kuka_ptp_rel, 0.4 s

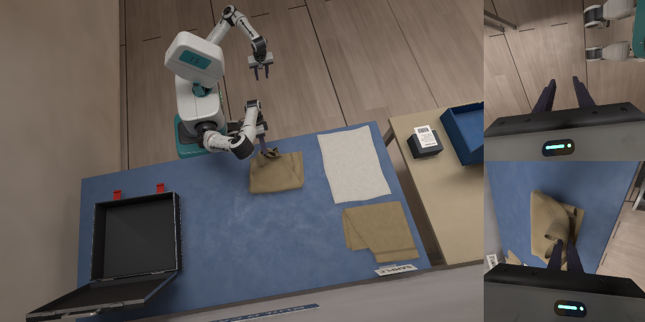R joints -37 144 51 134 -71 96 77, 319 -299 76, 7 -57 -82, 0 82 -58, 11. L joints 114 38 -89 109 113 -98 -17, 390 140 113, 0 0 -100, -100 0 0, 44. Torso joints 193. Base. Camera 268 -935 1556, -5 38 -92, 98 -16 -12

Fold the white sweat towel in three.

R: PTP_REL {A1 -5.22, A2 1.16, A3 1.63, A4 0.23, A5 -2.48, A6 -0.30, A7 3.85}
R: GRIP(5.8)
